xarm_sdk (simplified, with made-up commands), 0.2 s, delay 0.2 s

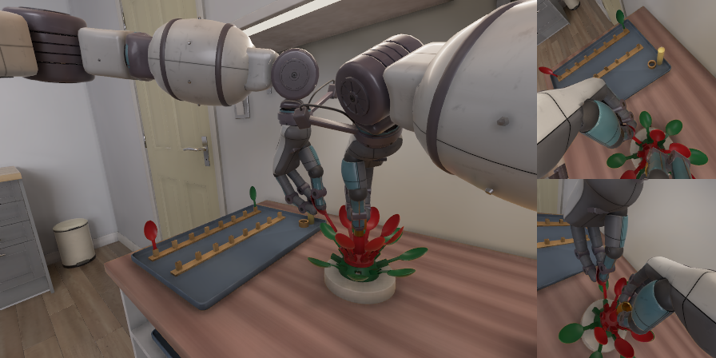R 785 52 138, 1 1 -100, 91 42 1, 17, tips 22 38 153, 33 75 154, 10 77 154. L 781 143 147, 6 -49 -87, -3 -87 49, 0, tips 22 -50 152, 35 -62 154, 8 -63 154. Base. Camera 348 -147 323, 70 68 -23, 68 -73 -7
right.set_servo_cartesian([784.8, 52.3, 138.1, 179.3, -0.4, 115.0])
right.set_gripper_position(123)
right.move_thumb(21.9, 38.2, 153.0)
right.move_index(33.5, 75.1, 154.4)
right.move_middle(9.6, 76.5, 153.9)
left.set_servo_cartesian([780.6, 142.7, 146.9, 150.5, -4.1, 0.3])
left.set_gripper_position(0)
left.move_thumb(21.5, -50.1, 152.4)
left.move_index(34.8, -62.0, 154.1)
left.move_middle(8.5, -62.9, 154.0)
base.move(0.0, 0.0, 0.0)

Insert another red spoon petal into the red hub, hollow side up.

right.set_servo_cartesian([784.2, 51.6, 129.3, 179.9, -0.4, 115.1])
right.set_gripper_position(13)
right.move_thumb(22.9, 56.1, 147.9)
right.move_index(31.6, 66.1, 151.4)
right.move_middle(9.5, 70.4, 151.8)
left.set_servo_cartesian([783.1, 135.6, 133.2, 150.4, -2.4, 0.3])
left.move_thumb(23.6, -73.4, 142.4)
left.move_index(30.6, -50.2, 148.8)
left.move_middle(7.4, -51.7, 148.0)
